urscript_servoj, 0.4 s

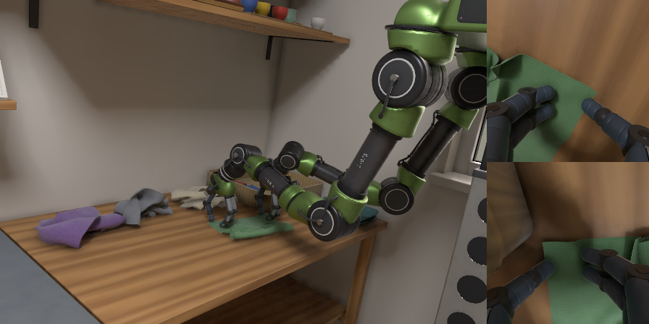R joints -29 15 93 -23 -75 -144, 563 -2 20, 0 0 -100, -99 13 0, 30, tips 0 -24 146, 12 23 147, -12 23 147. L joints -5 13 96 -10 -70 -165, 605 192 20, -1 0 -100, 99 17 0, 30, tips 0 24 145, 12 -23 147, -12 -23 147. Torso joints 588. Base. Camera -283 1156 533, 63 -74 -23, -74 -66 13
servoj([-0.5070, 0.2573, 1.6223, -0.4085, -1.3063, -2.5190]) # right
rq_move(195) # right
set_thumb([0.000, -0.024, 0.146]) # right
set_index([0.012, 0.023, 0.147]) # right
set_middle([-0.012, 0.023, 0.147]) # right
servoj([-0.0929, 0.2207, 1.6737, -0.1815, -1.2215, -2.8771]) # left
rq_move(195) # left
set_thumb([0.000, 0.024, 0.145]) # left
set_index([0.012, -0.023, 0.147]) # left
set_middle([-0.012, -0.023, 0.147]) # left
set_torso([0.588])
set_base([0.000, 0.000, 0.0000])

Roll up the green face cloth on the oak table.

servoj([-0.5081, 0.2555, 1.6147, -0.4101, -1.2978, -2.5143]) # right
servoj([-0.0933, 0.2174, 1.6695, -0.1823, -1.2128, -2.8749]) # left
rq_move(194) # left
set_index([0.012, -0.024, 0.147]) # left
set_base([0.000, 0.000, 0.0002])
